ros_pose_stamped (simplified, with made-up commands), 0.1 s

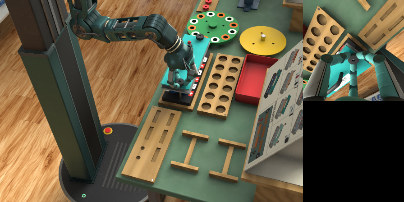R 364 -42 117, 1 0 -100, -100 -7 -1, 21, tips 0 -18 151, 15 9 151, -19 11 152. Base. Camera 563 -1014 1114, -21 64 -74, 97 22 -8
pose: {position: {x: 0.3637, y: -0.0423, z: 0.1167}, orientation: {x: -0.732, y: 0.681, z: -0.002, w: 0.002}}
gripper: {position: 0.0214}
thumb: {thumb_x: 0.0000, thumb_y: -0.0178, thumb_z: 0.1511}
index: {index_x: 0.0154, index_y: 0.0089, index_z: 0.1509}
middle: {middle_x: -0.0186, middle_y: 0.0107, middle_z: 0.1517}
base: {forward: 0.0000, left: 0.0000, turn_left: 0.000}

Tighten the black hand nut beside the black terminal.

pose: {position: {x: 0.3632, y: -0.0414, z: 0.1176}, orientation: {x: -0.731, y: 0.682, z: -0.003, w: 0.001}}
gripper: {position: 0.0193}
thumb: {thumb_x: 0.0000, thumb_y: -0.0189, thumb_z: 0.1512}
index: {index_x: 0.0159, index_y: 0.0094, index_z: 0.1514}
middle: {middle_x: -0.0191, middle_y: 0.0108, middle_z: 0.1523}
